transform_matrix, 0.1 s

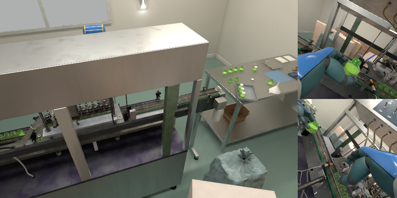R 520 -73 1183, 32 10 -94, 77 55 32, 52, tips 15 13 124, 21 80 125, 4 80 125. L 519 235 1102, 53 -78 -34, -83 -56 0, 42, tips 17 -16 124, 21 -73 125, 5 -73 125. Base. Camera 2103 -124 2236, -73 25 -63, 32 95 0
right matrix: -0.546 0.773 0.324 0.520 0.832 0.546 0.101 -0.073 -0.099 0.324 -0.941 1.183; gripper: 0.052; thumb: 0.015 0.013 0.124; index: 0.021 0.080 0.125; middle: 0.004 0.080 0.125
left matrix: 0.190 -0.827 0.529 0.519 -0.287 -0.562 -0.776 0.235 0.939 -0.005 -0.344 1.102; gripper: 0.042; thumb: 0.017 -0.016 0.124; index: 0.021 -0.073 0.125; middle: 0.005 -0.073 0.125
base: 0.000 0.000 0.000

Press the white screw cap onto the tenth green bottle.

right matrix: -0.546 0.773 0.323 0.520 0.831 0.547 0.098 -0.072 -0.102 0.322 -0.941 1.183; index: 0.022 0.080 0.125
left matrix: 0.190 -0.827 0.529 0.519 -0.284 -0.562 -0.777 0.236 0.940 -0.003 -0.342 1.102; gripper: 0.027; thumb: 0.020 -0.047 0.116; index: 0.020 -0.049 0.119; middle: 0.004 -0.066 0.122
base: -0.011 0.057 0.000
